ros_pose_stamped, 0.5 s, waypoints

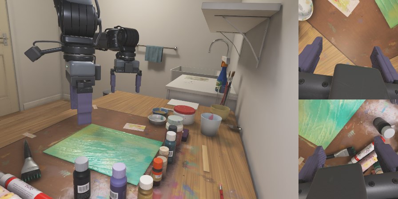R 552 -218 164, 0 0 -100, 76 -65 0, 94. L 505 116 145, 0 0 -100, -78 -63 0, 94. Base. Camera 841 -559 332, -30 91 -29, 94 34 8
right_pose: {position: {x: 0.5521, y: -0.2184, z: 0.1643}, orientation: {x: 0.908, y: 0.420, z: 0.000, w: 0.001}}
right_gripper: {position: 0.0940}
left_pose: {position: {x: 0.5054, y: 0.1155, z: 0.1451}, orientation: {x: -0.902, y: 0.431, z: 0.001, w: 0.000}}
left_gripper: {position: 0.0940}
base: {forward: 0.0000, left: 0.0000, turn_left: 0.000}

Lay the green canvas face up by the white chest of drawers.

right_pose: {position: {x: 0.5476, y: -0.2353, z: 0.1644}, orientation: {x: 0.748, y: 0.664, z: -0.001, w: 0.001}}
left_pose: {position: {x: 0.5445, y: 0.0498, z: 0.1596}, orientation: {x: -0.738, y: 0.675, z: -0.001, w: -0.002}}
base: {forward: 0.0000, left: 0.0002, turn_left: 0.000}
